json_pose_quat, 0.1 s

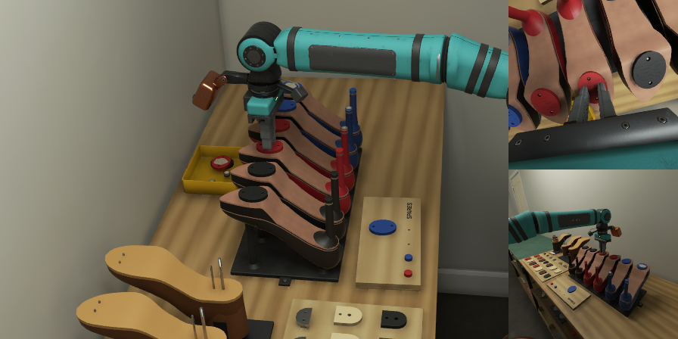R 777 -2 210, 1 0 -100, -2 100 0, 16. Base. Camera 216 1468 1174, 32 -77 -55, -94 -33 -8
{"arm": {"position": [0.777, -0.002, 0.210], "rotation": [0.003, -0.009, 1.000, -0.001], "gripper": 0.016}, "base": [0.000, 0.000, 0.000]}

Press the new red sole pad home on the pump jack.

{"arm": {"position": [0.772, -0.006, 0.217], "rotation": [-0.001, -0.007, 1.000, -0.001]}}
